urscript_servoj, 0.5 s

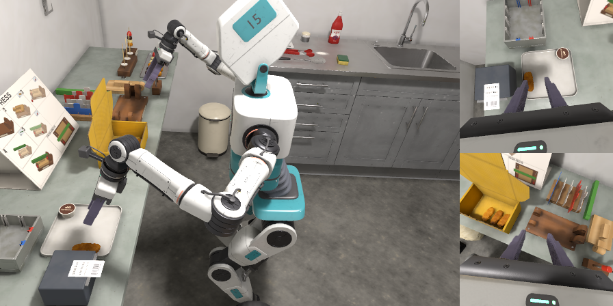R joints 76 57 -38 106 -100 103 22, 518 -300 1050, 47 16 -87, 32 -95 0, 57. L joints 103 74 -88 103 -98 82 35, 528 419 975, 44 4 -90, 11 -99 0, 44. Torso joints 282. Base. Camera 171 1138 1750, -2 -81 -59, -100 -3 8
servoj([1.3214, 0.9949, -0.6578, 1.8546, -1.7479, 1.8040, 0.3817]) # right
rq_move(141) # right
servoj([1.8037, 1.2892, -1.5298, 1.7893, -1.7090, 1.4372, 0.6104]) # left
rq_move(167) # left
set_torso([0.282])
set_base([0.000, 0.000, 0.0000])

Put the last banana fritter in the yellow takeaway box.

servoj([1.7002, 1.3713, -1.5639, 1.7944, -1.7571, 1.2948, 0.5605]) # left
set_base([0.000, 0.000, -0.0002])
